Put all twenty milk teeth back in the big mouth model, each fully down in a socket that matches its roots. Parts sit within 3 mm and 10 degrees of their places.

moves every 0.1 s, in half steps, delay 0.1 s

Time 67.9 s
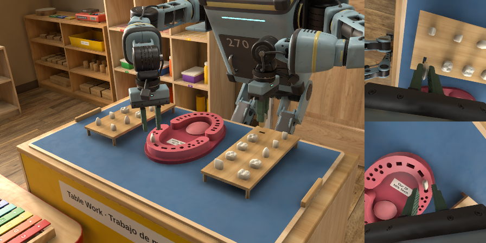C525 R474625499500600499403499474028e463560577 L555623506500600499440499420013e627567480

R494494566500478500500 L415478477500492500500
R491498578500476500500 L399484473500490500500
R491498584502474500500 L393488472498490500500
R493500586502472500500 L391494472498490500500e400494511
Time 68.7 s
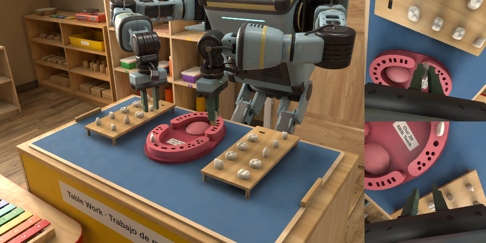C525 R471624533500600499420500440028e441556607 L513618494501600500452501412013e586565485

R491506584500472500500 L393506470498490502500e400498550
R495508574500476500500 L405508473498492502500
R496512564502480500500 L419510477498492500500
R496512552502484500500 L433512480498492500500
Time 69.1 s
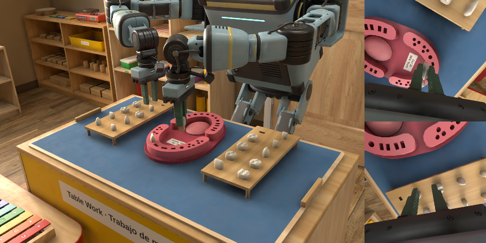C525 R469625551500600499433499426028e436557622 L491618489500600500459500409013e565564497

R495512536502488500500 L451512486
R499510520502492500500 L472508489498498502500
R500504508
hold
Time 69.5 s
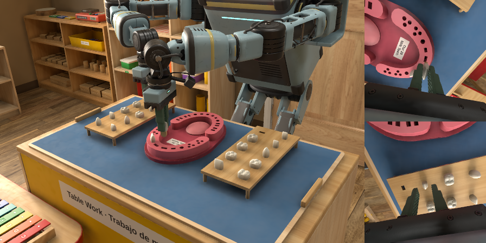C525 R468627558500600500440500420028e435558626 L482620486500600500462500408013e557565505

R500500500
L500502500
R500506500 L500510502
R500516498 L500526502
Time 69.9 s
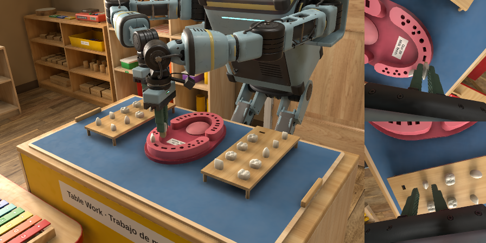C525 R468628558500600500439500420028e435558626 L482621486500600500462500408013e557565505

R500524498 L500540502
R500528500 L500546502
R500526500e500508498 L500544502
R500522500e500506498 L500536500
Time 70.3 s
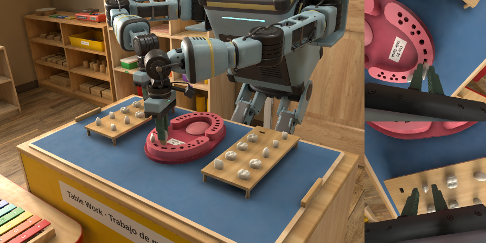C525 R468633558500600500439500420028e435560625 L482630486500600500462500408013e556570506

R500516500498500500500e500504500 L500530500
R500512500 L500522500
R500508500500500500479 L500512500500500500510
L500506500500500500509
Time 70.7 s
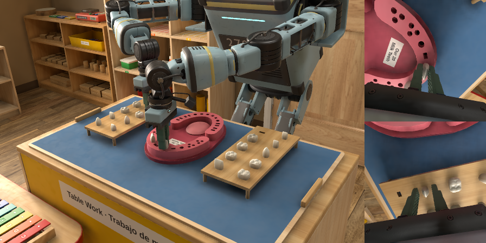C525 R468636557500600499439500420028e435561625 L482635486500600500462500408013e556573507

hold
hold
hold
hold
R500492500 L500492500
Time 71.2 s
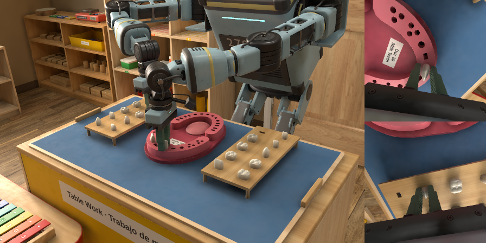C525 R468636557500600500439500420013e435561625 L482636487500600500462500408022e556573507

R500478500 L500478500
R500464500 L500464500
R500454500 L500454500
R506450498500498500500 L506456500500500500519
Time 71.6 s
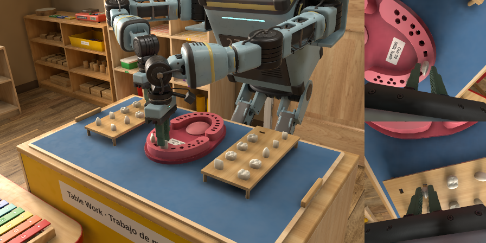C525 R468629557500600499439500420013e435558626 L482629486500600499462500408022e557570505

R514452496500494498500 L520468503500502500500e527480469
R530462491500490500500 L544484504500504498500e552488452
R546474486500484500500 L568490508500506500500e578496435
R559482482502478500500e510484456 L586496509502510500500e594500433
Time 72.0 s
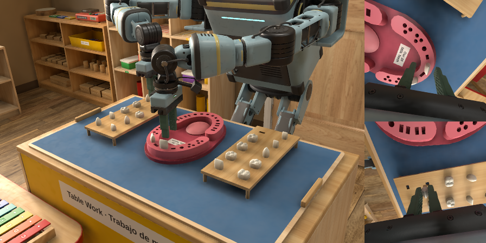C525 R474621556500600499446500416013e436554623 L491624488500600499459499409041e568567495

R567486480500476500500e516484445 L600498511502512500500
R573490477500474500500 L608498512500512500500
R577496477500472500500 L615500514500512498500
R575498477500474500500 L613502514502512498500
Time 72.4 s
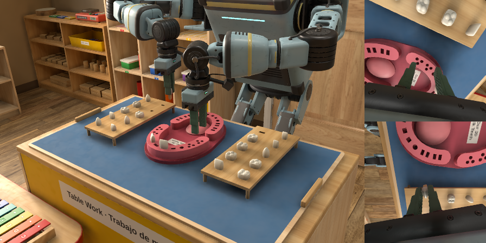C525 R490619551500600500464500407013e440552609 L514623490500600498451498413041e591567483

R575500477500474498500 L613504514502512500500
R575504477500472498500 L613506514502514500500
R571508480500474500500e538498437 L606510512502512498500
R563510482500478500500 L592514511502510498500
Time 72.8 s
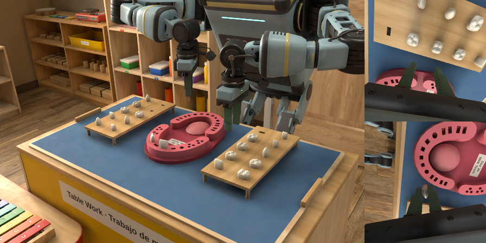C525 R507620546500600500483500401013e448552595 L538624493500600499443499418041e615568479

R542510487498484500500 L564516508500508498500
R524510493498490498500 L538514505500506498500
R510504498 L514506502
R502500498500500500500
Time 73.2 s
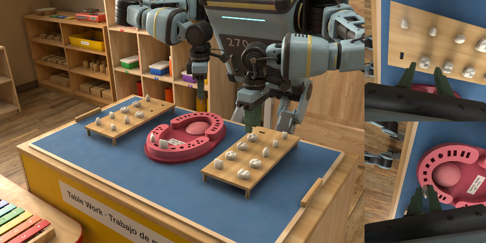C525 R513621545501600499492499400013e451554590 L548627494500600499440499420041e624569480

R500500500
L500500500
R500506500 L500504500
R500520500502500500500 L500512500
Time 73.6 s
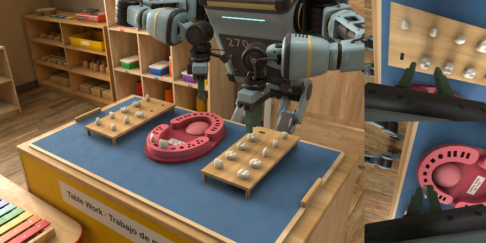C525 R513622544501600499491499400013e451554590 L548627494500600499440500420041e624569480

R500536500 L500522500
R500544500 L500526500500502502500
R500546500 L500526500
R500538500 L500524500e498504500
